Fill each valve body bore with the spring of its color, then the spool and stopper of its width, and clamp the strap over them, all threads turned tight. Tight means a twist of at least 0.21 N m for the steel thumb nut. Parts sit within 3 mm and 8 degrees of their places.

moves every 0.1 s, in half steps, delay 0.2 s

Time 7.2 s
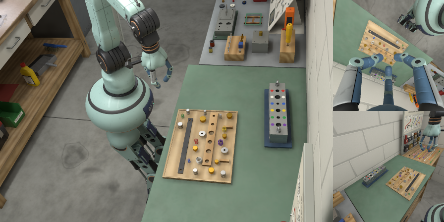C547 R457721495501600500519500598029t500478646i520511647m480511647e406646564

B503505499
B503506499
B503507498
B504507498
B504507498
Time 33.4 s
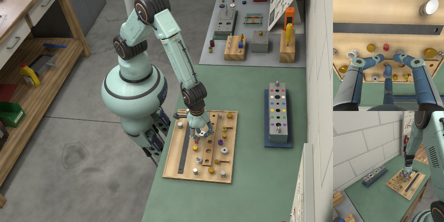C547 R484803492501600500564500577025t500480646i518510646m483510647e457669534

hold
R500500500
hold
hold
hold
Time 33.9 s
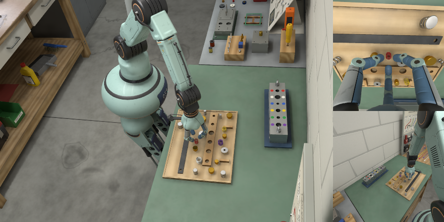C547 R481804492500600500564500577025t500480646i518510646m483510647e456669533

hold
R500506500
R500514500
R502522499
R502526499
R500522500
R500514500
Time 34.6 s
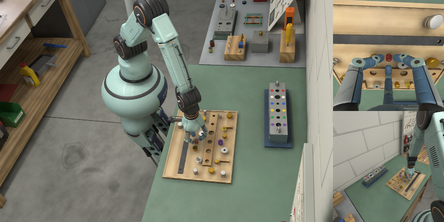C547 R481808492500600500564500577025t500480646i518510646m483510647e458672531

hold
R501502502
hold
hold
R500502500t500505500i496498500m504498500
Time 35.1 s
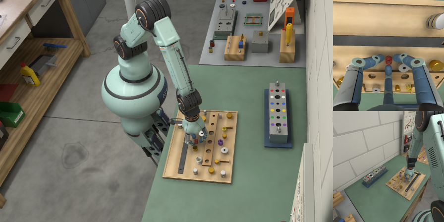C547 R481810492500600500564500577025t500480646i518510646m483510647e459673530

hold
R499502498t500505500i496498500m505498500
Rt500503500i496497500m504498500
R500500500t500502499i497498499m504498498
R501496502t500507497i492495496m509495495
R506484503t500511494i486492491m514492491
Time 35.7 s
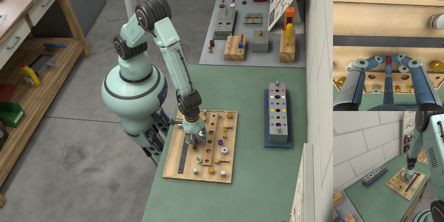C547 R481811492500600500564500577014t500485647i513508647m487508647e459673530

R516470509
R546464525500498500500t500511495i486492492m513492492
R574464540t500511495m514492492
R590474549i486492492
R596480551
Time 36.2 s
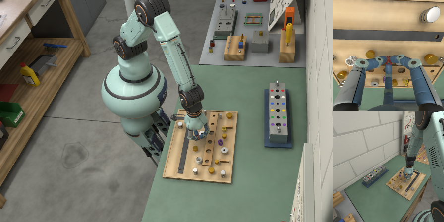C547 R488804496500600500564500577011t500487646i512507646m489507646e461669537

R596484551
R597484552502498499500
R594484552
R596484551500498500500
R596484551
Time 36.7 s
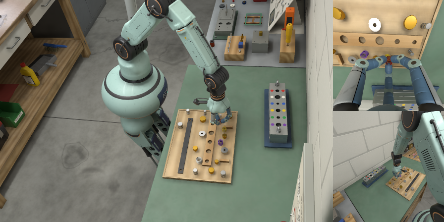C547 R514799509500600500563500578011t500487646i512507646m489507646e471671546

R596484551
R597484552501498497500
R597486552
R596488551
R596490551500498500500
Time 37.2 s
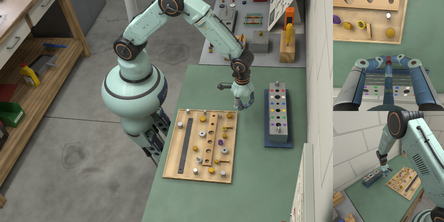C547 R540794523500600500562500579011t500487646i512507646m489507646e482677554

R594494552
R593498550501498497500
R587500548
R574502540
R555506530500498500500
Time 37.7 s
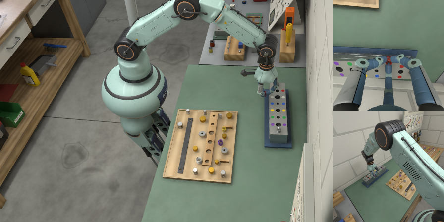C547 R566792537500600500561500580011t500487646i512507646m489507646e494689560

R535508518
R515504508
Rt500511494i485493492m513491492
hold
hold
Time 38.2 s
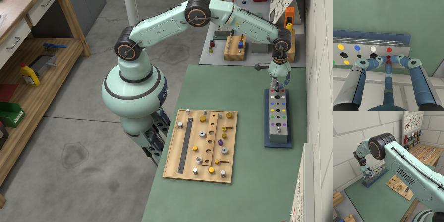C547 R576793543499600500560500580011t500487646i512507646m489507646e499697562

hold
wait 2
R502506499
R504512500
R504514500
R502512499
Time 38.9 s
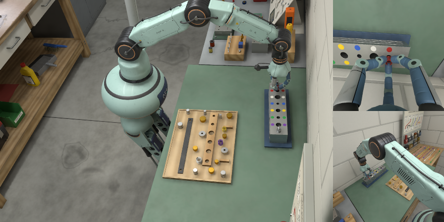C547 R576794542500600500560500580011t500487646i512508646m489507646e500697562

R500508500
R500504500
R500502500
hold
hold
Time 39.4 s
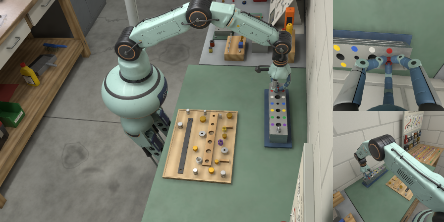C547 R577796542500600500560500580011t500487646i512508646m489507646e500699562

Ri486491491m514492492
Rt500508496i489493494m510494495
Rt500503498i496498498m504498498
Rt500499500i501501500m499500500
Rt500497500i503502500m497501500
Rt500495500i504503500m496502500
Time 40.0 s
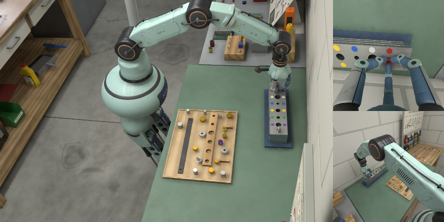C547 R577796542500600500560500580012t500486646i513508646m488507646e500699562

Rt500493500i505503500m494503500
hold
Rt500497501i502501501
hold
hold
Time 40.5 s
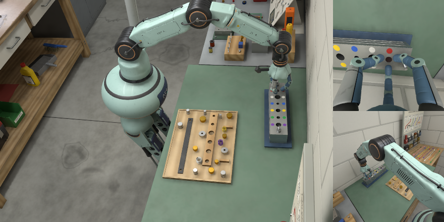C547 R577796542500600500560500580026t500479646i518511646m482510646e500699562

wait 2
R499500498
R490490494
R474480485
R446484468500498500500
R420494452
R407504446500496500500
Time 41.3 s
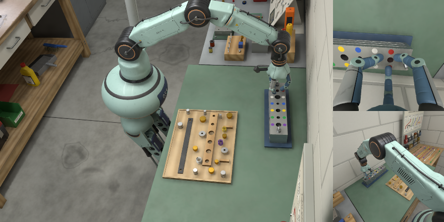C547 R573794540500600500560500580028t500478647i518511647m481511646e496692560

R406510444500494500500
R406516444500494500500
R409518445500494500500
R407520446501494502500
R406520444499494503500
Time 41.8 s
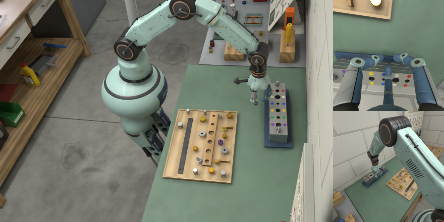C547 R548796525501600500556499583028t500478647i518511647m481511646e484680553

R406520444499492503500
R410520446500492500500
R416520450500494500500
R429516457498494501500
R450512470
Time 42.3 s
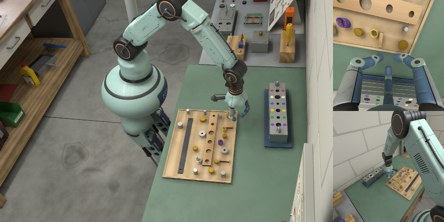C547 R523802510501600500551499586028t500478647i518511647m481511646e475675544

R467508481501496502500
R484504491
hold
hold
hold
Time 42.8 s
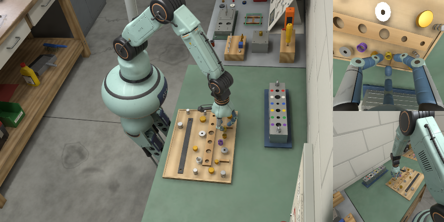C547 R512804505500600501548499588028t500478647i518511647m481511646e472674541

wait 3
R500506500
R500512500
R503518501
R503522501
R500518500
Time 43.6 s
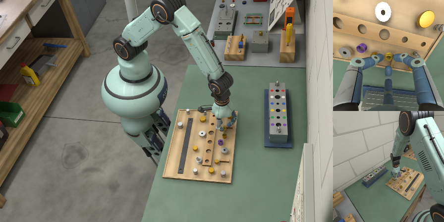C547 R513806505500600500548500588028t500478647i518511647m481511646e473676540

R500512500
hold
hold
hold
R500502500t500505500i496497500m504498501
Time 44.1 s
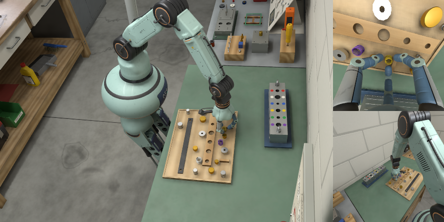C547 R513810505500600500548500588028t500478647i518511647m481511646e474678539

hold
R500502500t500506500i495497500m504498500
Rt500502499i498498499m503499499
Rt500506497i492495496m508496496
R500498500t500503499i497498498m504498498
R500484500t500507498i491495496m508495496
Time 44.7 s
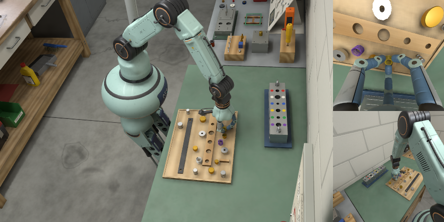C547 R513810505500600500548500588017t500484646i514508647m485509647e474678539

R504466500t500511495i486492492m514492492
R520444503498504501500t500513494i484491491m516491491
R542432507498506501500t500511494i485492492m515491492
R567444511500506500500i486492492m514492492
R586464513500506500500t500510495i487493493m513492493
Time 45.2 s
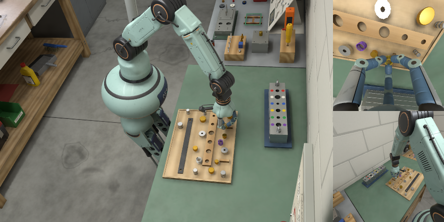C547 R516801505500600500549500587013t500486646i512507646m487508646e472673543

R596482514500508500500
R601492514500508500500
R602496516500508500500
R601496514499510498500
R601496514501510497500
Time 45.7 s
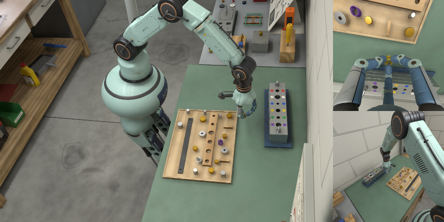C547 R540793508499600500555501583013t500486646i512507646m487508646e483681546

R599496515501508497500
R586498513499508498500
R572500511499508498500
R552502508500506500500
R531506503500504500500
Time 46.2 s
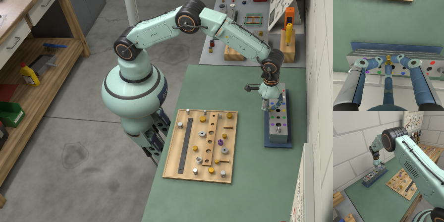C547 R566792512500600500562500578013t500486646i512507646m487508646e495698547

R514504501
hold
R500500500
hold
hold
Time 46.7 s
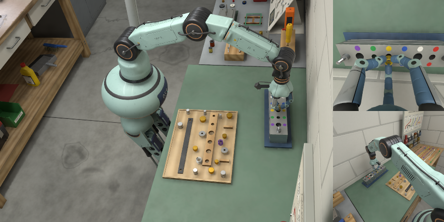C547 R572793513499600500564501577013t500486646i512507646m487508646e497702547

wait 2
R498504501
R498510501
R500512500
R500512500
R500510500
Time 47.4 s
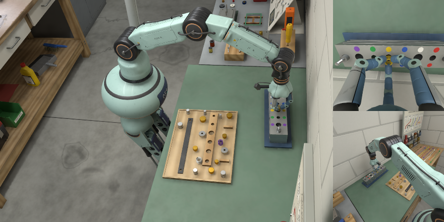C547 R571794513500600500564500577013t500486646i512507646m487508646e497703547

R500508500
hold
hold
R500500500
hold
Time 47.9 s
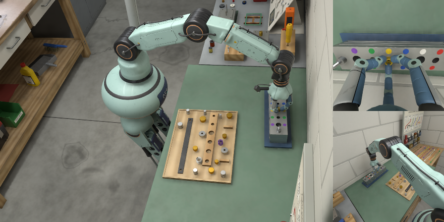C547 R571796513500600500564500577013t500486646i512507646m487508646e498704547

Rt500507497i490495495m510495495
Rt500502499i497498499m503498499
Rt500499500i501501500m499500500
Rt500497500i503502500m497501500
Rt500495500i504502500m496502500
Rt500493500i506503500m494504500
Rm496502500
Ri503502500
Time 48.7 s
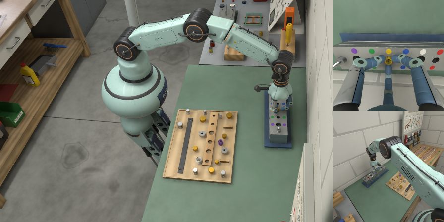C547 R571796513500600500564500577022t500481646i516509646m483509646e498704547

hold
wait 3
R497498499
R491490496
R476482490
R447484478
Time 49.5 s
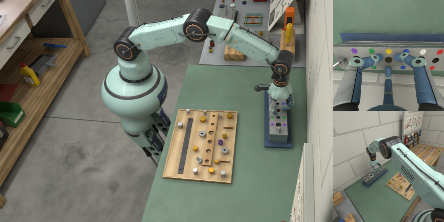C547 R571796513500600500564500577030t500477646i520512646m480511646e497702547

R421492468
R405504463
R401512460
R404516461
R407518462500500500500
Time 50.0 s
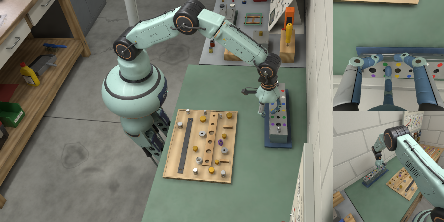C547 R553794506500600500564500577030t500477646i520512646m480511646e486688543

R405520463
R405520463
R404520461
R407522462
R417520465
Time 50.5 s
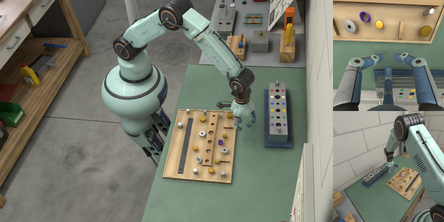C547 R527800495501600500564500577030t500477646i520512646m480511646e475680537

R430516472
R448510480
R468506488
R485504494
hold
